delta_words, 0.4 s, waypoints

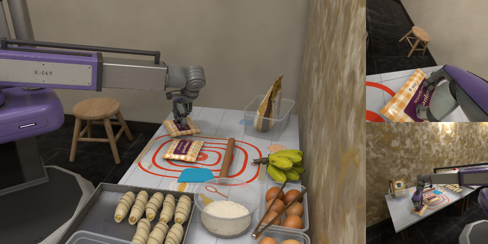R -24 559 1151, 1 100 -2, -35 2 94, 42, tips 15 19 122, 23 76 122, 7 75 122, -9 31 78, -18 32 70. Camera 589, -1 44 90, 100 3 0

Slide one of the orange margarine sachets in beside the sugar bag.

R left 12 down 2 ccw 17 close 1t500501499i500498500m500504501r500499500l501500500
